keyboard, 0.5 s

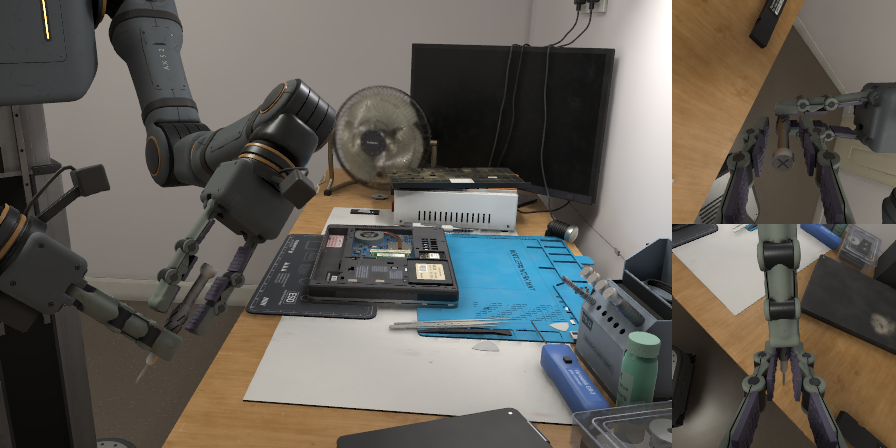R -165 272 517, 66 68 31, 57 -19 -80, 13. L -141 250 541, -44 68 -58, -66 -69 -31, 32. Camera 427, 0 30 95, 100 0 0

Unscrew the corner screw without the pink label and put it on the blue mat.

R> k1 l1 x12 L> x32
